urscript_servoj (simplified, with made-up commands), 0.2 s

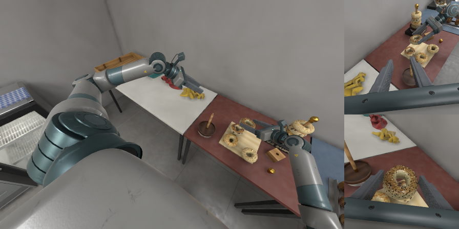R joints 36 20 -34 80 -115 50 -37, 766 -53 187, 49 70 -53, 82 -57 0, 92. L joints 36 67 -31 125 -103 51 1, 604 267 408, 58 -58 -58, -71 -71 0, 44. Torso joints 890. Base. Camera 115 51 809, 48 41 -78, 64 -77 0
right: servoj([0.6214, 0.3524, -0.5854, 1.3942, -2.0015, 0.8780, -0.6420])
right: rq_move(72)
left: servoj([0.6325, 1.1659, -0.5476, 2.1758, -1.7959, 0.8978, 0.0236])
left: rq_move(167)
set_torso([0.890])
set_base([0.000, 0.000, 0.0000])

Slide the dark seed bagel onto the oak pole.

right: servoj([0.6733, 0.3324, -0.6306, 1.4658, -1.9484, 0.9716, -0.6463])
right: rq_move(80)
set_base([0.000, 0.000, 0.0002])
